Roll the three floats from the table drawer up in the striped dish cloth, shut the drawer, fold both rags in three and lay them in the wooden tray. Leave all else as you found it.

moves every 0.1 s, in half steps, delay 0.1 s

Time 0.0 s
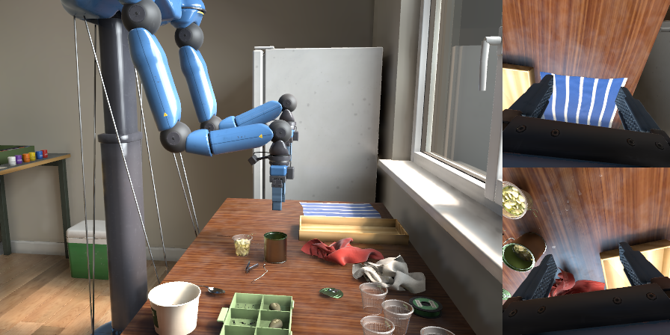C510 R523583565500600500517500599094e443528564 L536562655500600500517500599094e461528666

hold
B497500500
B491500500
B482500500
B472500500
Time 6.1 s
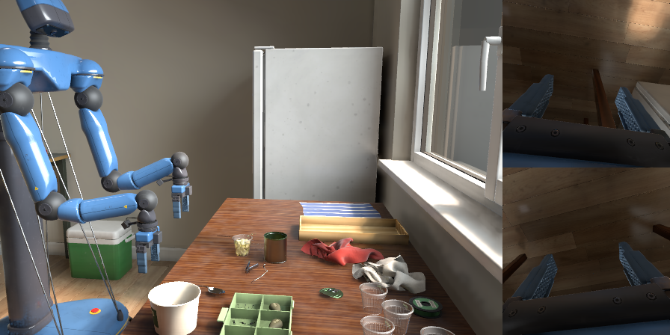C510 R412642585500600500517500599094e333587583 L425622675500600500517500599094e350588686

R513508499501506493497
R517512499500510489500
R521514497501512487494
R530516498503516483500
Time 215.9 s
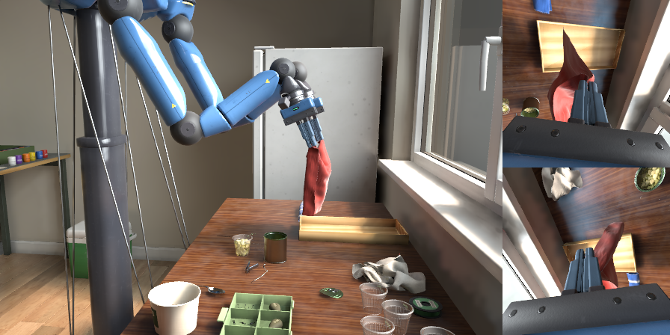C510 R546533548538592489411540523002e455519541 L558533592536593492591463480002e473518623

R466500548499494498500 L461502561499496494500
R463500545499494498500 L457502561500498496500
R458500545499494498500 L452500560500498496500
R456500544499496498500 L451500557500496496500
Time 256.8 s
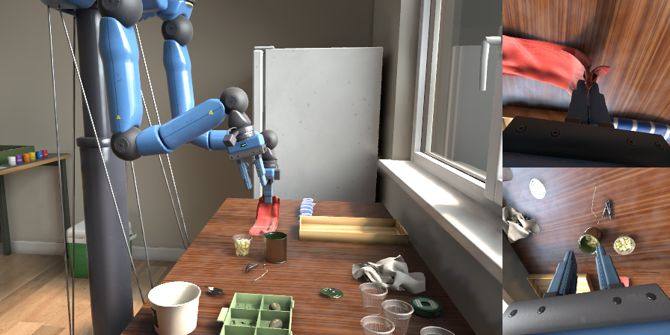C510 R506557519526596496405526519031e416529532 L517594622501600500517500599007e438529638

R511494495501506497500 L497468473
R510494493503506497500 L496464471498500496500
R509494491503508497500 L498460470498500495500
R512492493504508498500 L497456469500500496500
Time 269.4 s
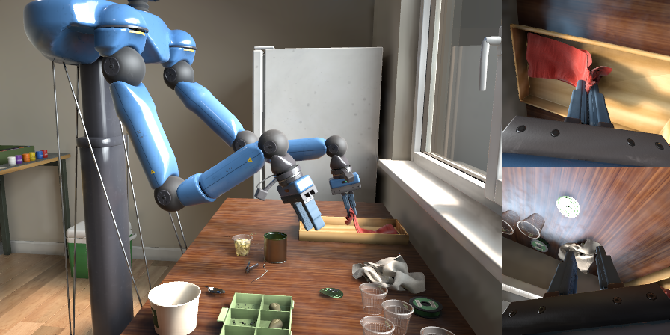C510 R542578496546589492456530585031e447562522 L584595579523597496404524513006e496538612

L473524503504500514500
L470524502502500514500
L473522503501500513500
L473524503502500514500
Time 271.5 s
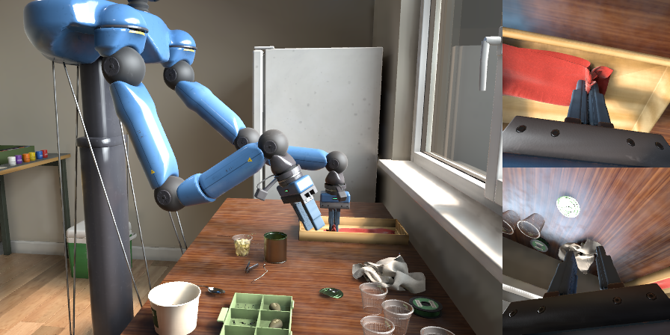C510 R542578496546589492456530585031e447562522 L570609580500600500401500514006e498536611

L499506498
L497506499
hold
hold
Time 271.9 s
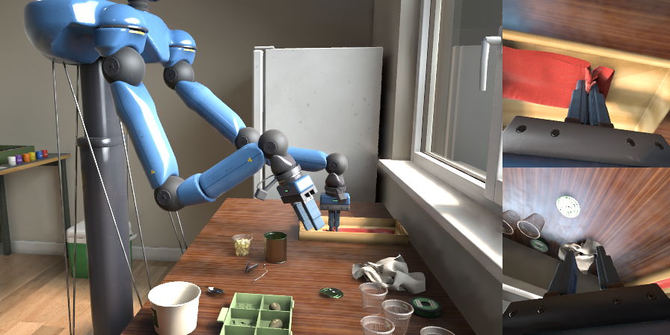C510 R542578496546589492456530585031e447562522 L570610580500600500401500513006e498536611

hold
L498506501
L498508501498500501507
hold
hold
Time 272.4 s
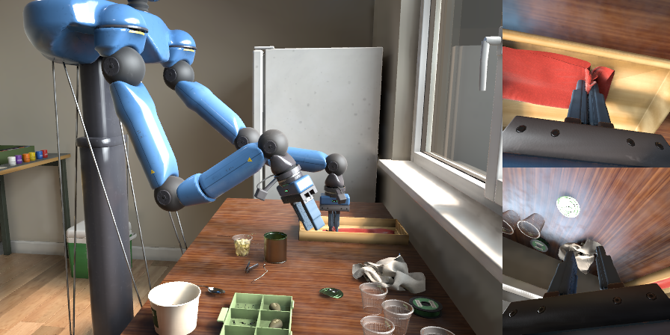C510 R542578496546589492456530585031e447562522 L570611580500600500401500513006e498536611

hold
hold
hold
hold
hold
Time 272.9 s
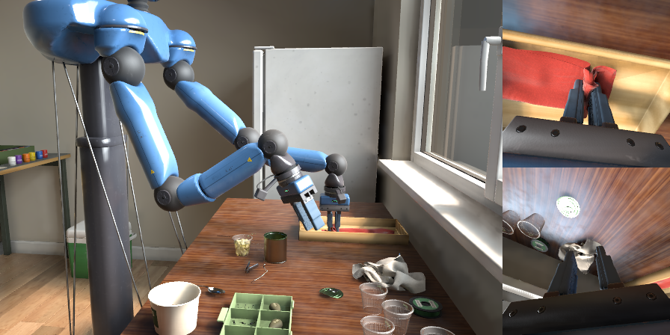C510 R542578496546589492456530585031e447562522 L570611580500600500401500513013e498536611

L497504499500500500507
L496504500
L492504501500500500507
L490504502
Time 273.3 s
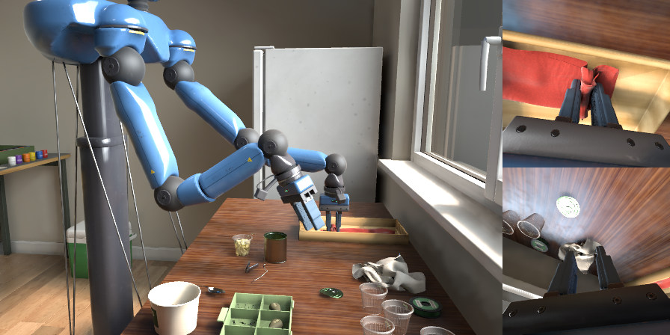C510 R542578496546589492456530585031e447562522 L569611580500600500401500513027e497537611

L490504502501500502507
R500500500 L490504502
L490504502500500500507
L489504500
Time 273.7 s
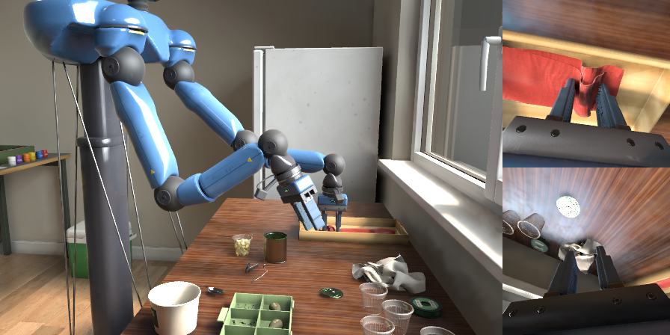C510 R542578496546589492456530585031e447562522 L568611580500600500401500513040e496538612

L489504500500500500508
L490504502
L490504502500500500507
L490504502
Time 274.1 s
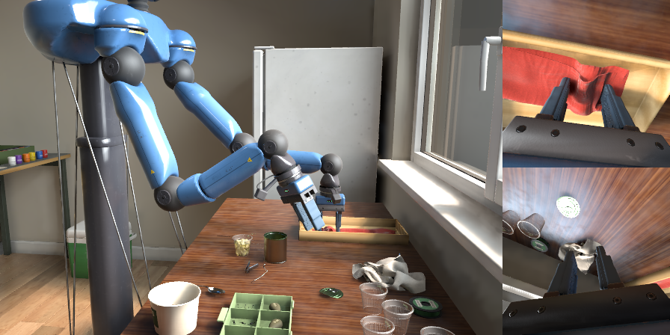C510 R542578496546589492456530585031e447562522 L566611580500600500401500513054e494541612

L490504502500500500507
L489504500
L489504500500500500507
L490504502
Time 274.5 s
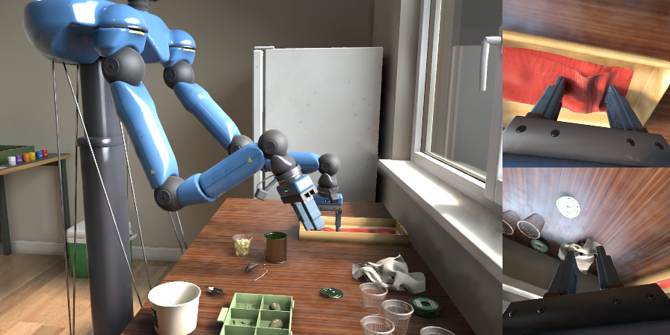C510 R542578496546589492456530585031e447562522 L564611581500600500401500513068e492543613

L490504502
L490504502
L492504501
L494504501
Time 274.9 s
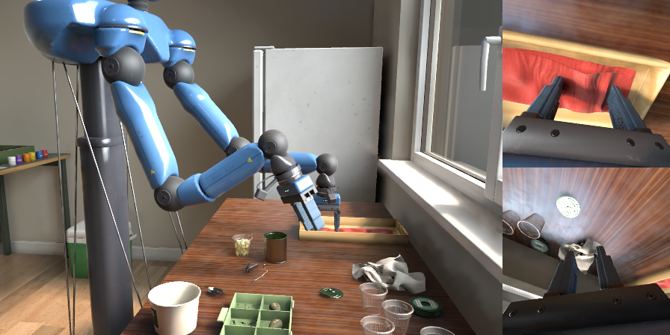C510 R542578496546589492456530585031e447562522 L562611581500600500401500513069e490545614

hold
hold
hold
L500482500
L503462501500500500490
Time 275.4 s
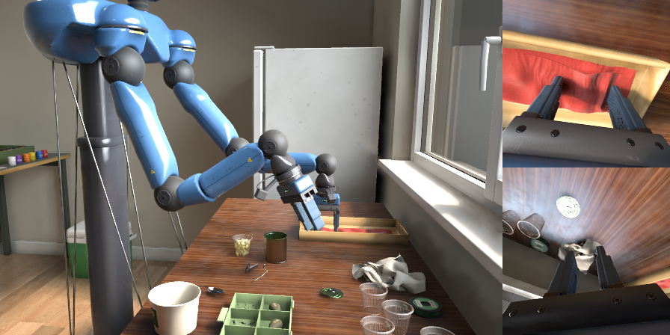C510 R542578496546589492456530585031e447562522 L562610581500600500401500513069e489545614

L513454501500500496484
L526456504499500492467
L543460509496500482500
L558468514495500474465
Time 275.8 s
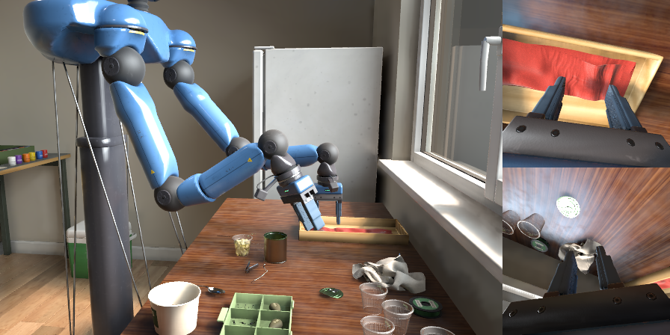C510 R542578496546589492456530585031e447562522 L566601581505600499401505513053e490545614

L563480514496500471500
L556488512497500473500
L532494508497500484500
L510498502
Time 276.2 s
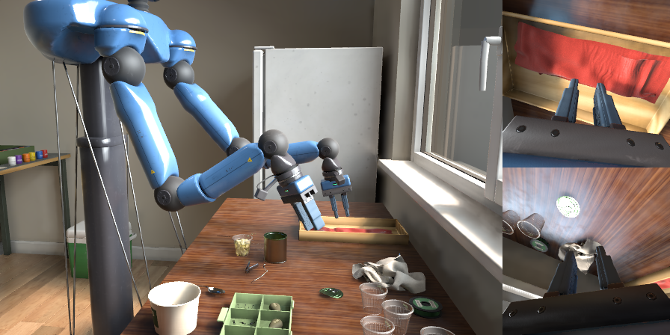C510 R542578496546589492456530585031e447562522 L579597584524597496404525513026e490545616

hold
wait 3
L499502498
hold
hold
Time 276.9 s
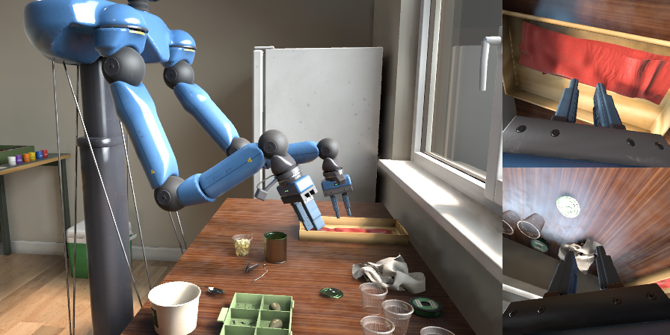C510 R542578496546589492456530585031e447562522 L579597584525597496404526513026e490545616

L498500501
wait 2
R500498500 L500498500
Re504508498 Le500510500
Re508516499 L500498500e502518499
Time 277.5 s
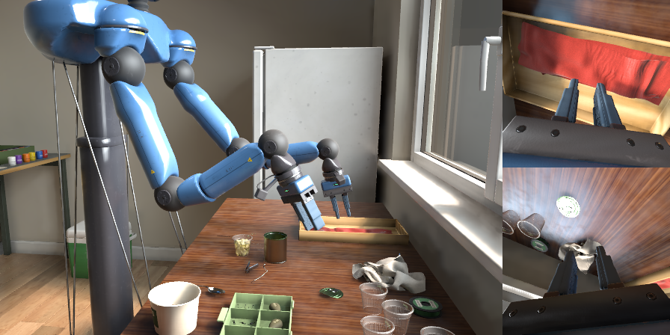C510 R542578496546589492456530585031e447562522 L579597584525597496404526513026e490545616

Re510522498 L500498500e502524499
R500496500e512524497 Le504526498
Re515526495 Le504530498
Re517528495 Le505532498
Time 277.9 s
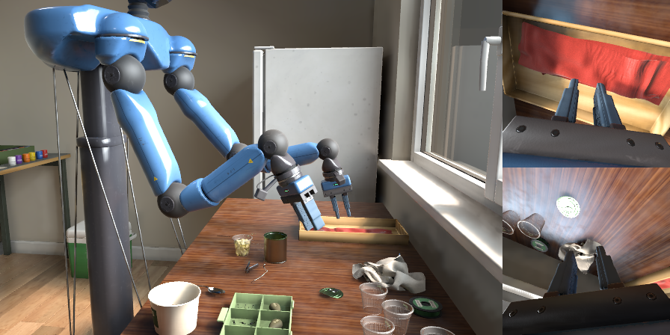C510 R542578496546589492457530585031e450567521 L579597584525597496404526513026e490550616

Re519530494 Le505534498
Re519530494 Le507534497
Re519530494 Le507532497
Re519528494 Le507530497
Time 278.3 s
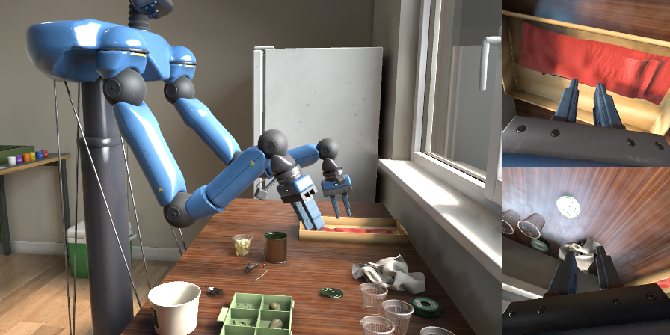C510 R542578496546589492457530585031e454573520 L579597584525597495404526513026e492558616

R500500500e519526494 Le507528497
Re515522495 L500500500e507524497
Re514518496 Le505520498
R500500500e510514498 L500500500e504514498
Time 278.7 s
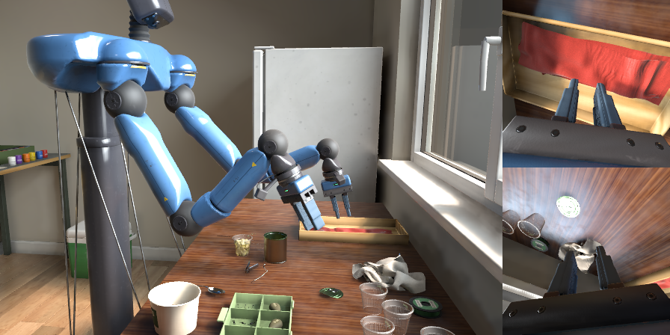C510 R542578496546589492456530585031e459580518 L579597584525597495404526513026e494565615

Re506510499 Le502510499
R500500500
hold
hold
hold
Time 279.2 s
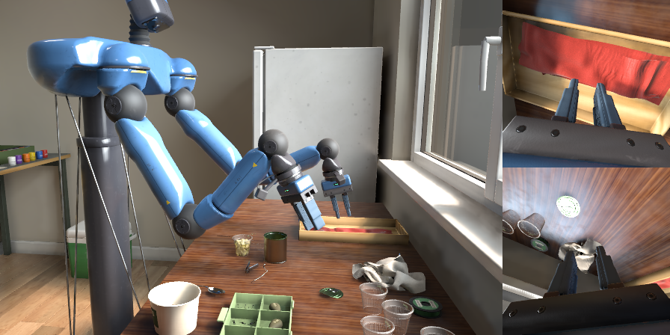C510 R542578496546589492456530585031e460581518 L579597584525597496404526513026e494566615

L514506502498498490495
L533510505496498480487
L547514508495500474500
L555516511494500467482
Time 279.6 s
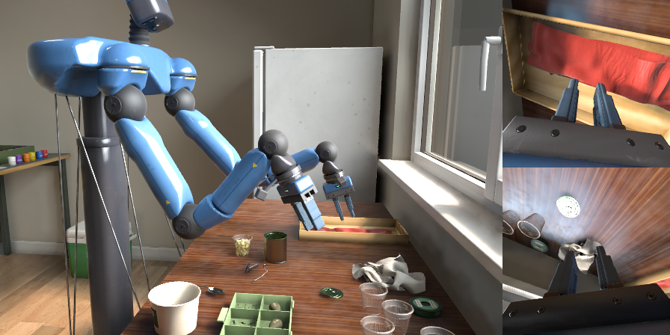C510 R542578495546589492456530585031e460581518 L584598585535594494407535512026e493568615

L558516512495500465500
L558514512495500465490
L550512509495500469500
L538510507496500476500
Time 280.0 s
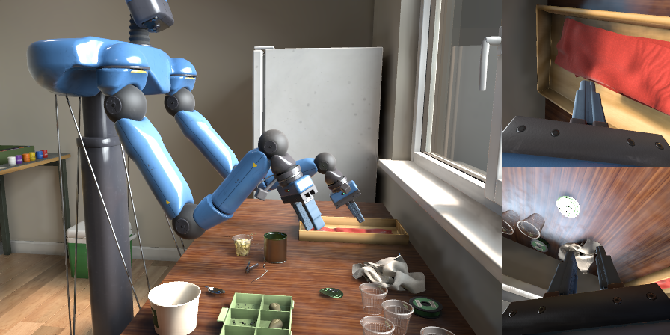C510 R542578496546589492456530585031e460581518 L598602587559580490420560510000e489572619

L521504504
L505502502
L500500500499500498500
L498500501
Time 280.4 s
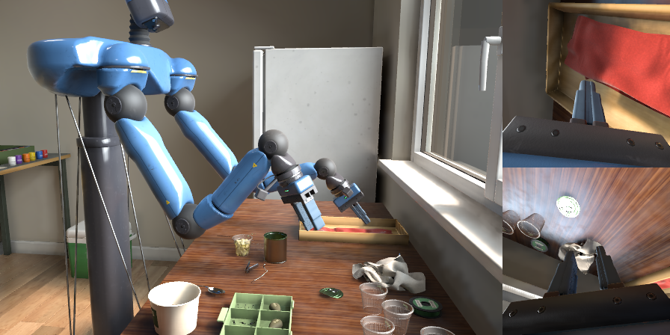C510 R542578496546589492456530585031e460581518 L601603588563577489424564509000e489572619

hold
L501500502
L510502502
L517504503
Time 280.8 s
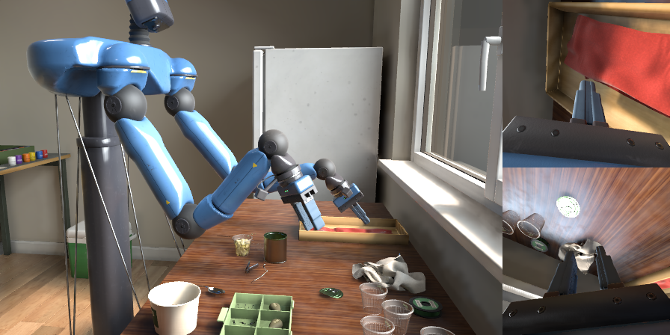C510 R542578496546589492456530585031e460581518 L601603588563577489424564509000e489572620

L522510506
L524514505
L521518502
L515520500
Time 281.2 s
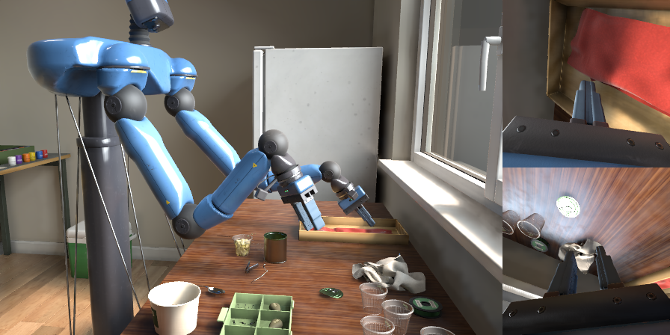C510 R542578496546589492456530585031e460581518 L606606589563577489424564509000e492569620

L511518500
L506516499
L506508499
L510502498
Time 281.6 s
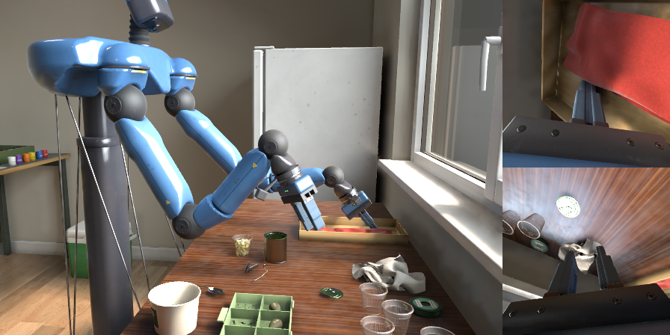C510 R542578496546589492456530585031e460581518 L608610588564576489424564509000e495567619

L516502497
L520500496
L523502497
L523502497
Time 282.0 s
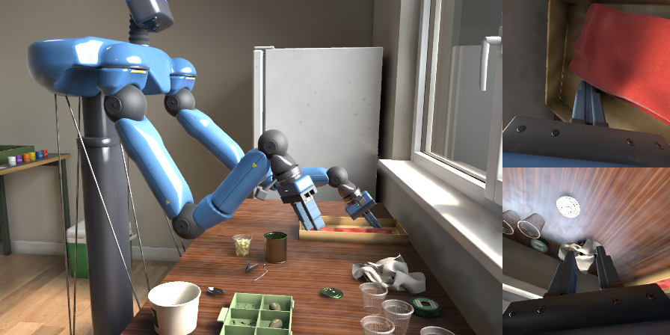C510 R542578496546589492456530585031e460581518 L612610588563576489424564509000e498564618

L523502497
L522502495
L522502495
L520502496
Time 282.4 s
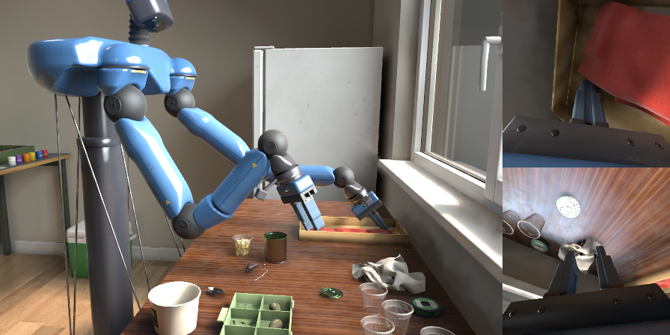C510 R542578496546589492456530585031e460581518 L618610586564576489424564509000e505555617

L516502497
L513500499
hold
hold
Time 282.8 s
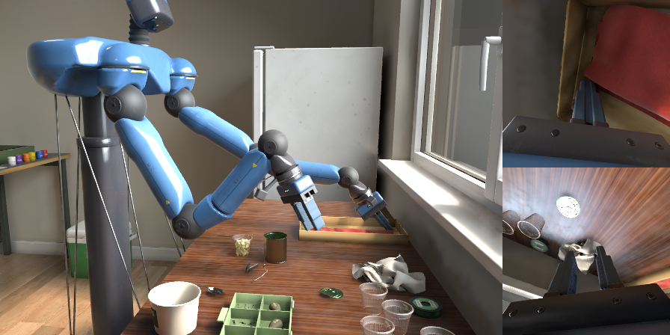C510 R542578496546589492456530585031e460581518 L620610586563576489424564509000e508550616

hold
R503500501500502500500 L498492501500500500510
R504502500501504502500 L497484503
R507502501503504501500 L496472506
